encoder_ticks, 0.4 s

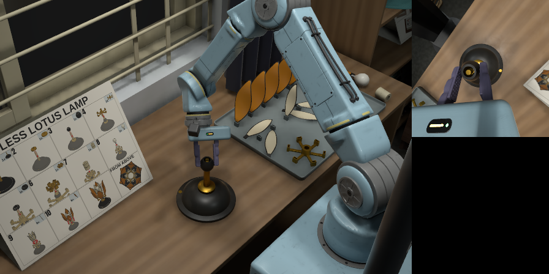R joints 17 52 21 105 -8 66 14, 474 58 148, -48 41 -78, 64 77 2, 34. Torso joints 533. Base. Camera -205 781 1139, 50 -54 -67, -73 -69 2
2244,2635,2285,3246,1962,2794,2209,34,533,0,0,2048

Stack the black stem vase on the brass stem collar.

2235,2700,2271,3231,1974,2737,2210,0,533,0,0,2048
